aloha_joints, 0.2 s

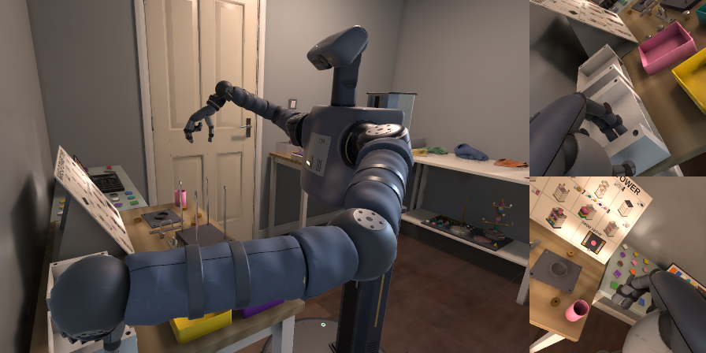R joints 68 99 -45 117 96 -73 12, 420 -430 268, 0 0 -100, 99 17 0, 59, tips 15 10 124, 24 84 125, 6 84 125, -10 40 66, -21 39 60. L joints 68 49 -61 52 115 -77 -76, 627 357 70, 5 -13 -99, -33 93 -14, 30, tips 15 -24 124, 23 -69 125, 7 -69 125, -10 -40 66, -21 -39 59. Torso joints 630. Base. Camera 517 763 437, -29 -92 -26, -96 29 3
[1.184, 0.850, -1.058, 0.902, 1.999, -1.346, -1.329, 0.31, 0.015, -0.024, 0.124, 0.023, -0.069, 0.125, 0.007, -0.069, 0.125, -0.010, -0.040, 0.066, -0.021, -0.039, 0.059, 1.185, 1.726, -0.783, 2.044, 1.681, -1.266, 0.212, 0.62, 0.015, 0.010, 0.124, 0.024, 0.084, 0.125, 0.006, 0.084, 0.125, -0.010, 0.040, 0.066, -0.021, 0.039, 0.060, 0.630, 0.000, 0.000, 0.000]

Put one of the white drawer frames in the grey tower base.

[1.179, 0.844, -1.057, 0.893, 1.996, -1.342, -1.337, 0.31, 0.015, -0.024, 0.124, 0.023, -0.069, 0.125, 0.007, -0.069, 0.125, -0.010, -0.040, 0.066, -0.021, -0.039, 0.059, 1.185, 1.725, -0.783, 2.044, 1.681, -1.266, 0.212, 0.62, 0.015, 0.010, 0.124, 0.024, 0.084, 0.125, 0.006, 0.084, 0.125, -0.010, 0.040, 0.066, -0.021, 0.039, 0.060, 0.630, 0.000, 0.000, 0.000]
